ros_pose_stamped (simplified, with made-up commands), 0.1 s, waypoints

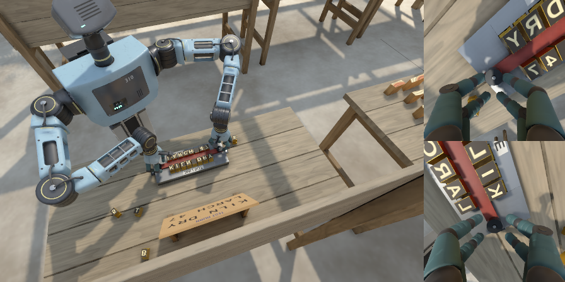R 300 -48 924, 1 0 -100, 67 -75 1, 37, tips 19 -26 131, 19 27 131, -19 27 131, -19 -27 131. L 413 242 916, 1 0 -100, -89 -46 -1, 27, tips 19 20 131, 19 -22 131, -19 -14 131, -19 11 131. Base. Camera 797 -151 1791, -41 36 -84, 68 74 -1
right_pose: {position: {x: 0.2999, y: -0.0477, z: 0.9240}, orientation: {x: 0.934, y: 0.356, z: 0.002, w: 0.003}}
right_gripper: {position: 0.0369}
right_thumb: {thumb_x: 0.0186, thumb_y: -0.0263, thumb_z: 0.1310}
right_index: {index_x: 0.0186, index_y: 0.0268, index_z: 0.1310}
right_middle: {middle_x: -0.0186, middle_y: 0.0268, middle_z: 0.1311}
right_ring: {ring_x: -0.0186, ring_y: -0.0268, ring_z: 0.1312}
left_pose: {position: {x: 0.4133, y: 0.2420, z: 0.9159}, orientation: {x: -0.855, y: 0.519, z: -0.002, w: 0.003}}
left_gripper: {position: 0.0267}
left_thumb: {thumb_x: 0.0186, thumb_y: 0.0205, thumb_z: 0.1310}
left_index: {index_x: 0.0186, index_y: -0.0224, index_z: 0.1313}
left_middle: {middle_x: -0.0186, middle_y: -0.0142, middle_z: 0.1311}
left_ring: {ring_x: -0.0186, ring_y: 0.0114, ring_z: 0.1314}
base: {forward: 0.0000, left: 0.0000, turn_left: 0.000}

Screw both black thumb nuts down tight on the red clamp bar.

right_pose: {position: {x: 0.2996, y: -0.0477, z: 0.9237}, orientation: {x: 0.789, y: 0.614, z: -0.002, w: 0.001}}
right_gripper: {position: 0.0367}
right_thumb: {thumb_x: 0.0188, thumb_y: -0.0261, thumb_z: 0.1310}
right_index: {index_x: 0.0186, index_y: 0.0269, index_z: 0.1310}
right_ring: {ring_x: -0.0186, ring_y: -0.0269, ring_z: 0.1311}
left_pose: {position: {x: 0.4132, y: 0.2411, z: 0.9167}, orientation: {x: -0.855, y: 0.519, z: -0.002, w: 0.003}}
left_gripper: {position: 0.0246}
left_thumb: {thumb_x: 0.0186, thumb_y: 0.0189, thumb_z: 0.1316}
left_index: {index_x: 0.0186, index_y: -0.0210, index_z: 0.1314}
left_middle: {middle_x: -0.0186, middle_y: -0.0092, middle_z: 0.1311}
left_ring: {ring_x: -0.0186, ring_y: 0.0054, ring_z: 0.1314}
base: {forward: -0.0001, left: -0.0006, turn_left: 0.000}
